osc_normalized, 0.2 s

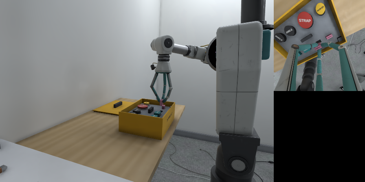R 324 -298 132, -1 0 -100, -84 -55 1, 13, tips 0 -13 199, 11 6 199, -11 6 199. Base. Camera 79 539 343, 42 -89 -19, -90 -43 2

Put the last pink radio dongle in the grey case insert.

[0.005, -0.001, -0.113, -0.044, 0.046, 0.014, 1.00, 0.000, 0.000, 0.000, 0.000, 0.000, 0.000, 0.000, 0.000, 0.000, 0.000, 0.000, 0.000]
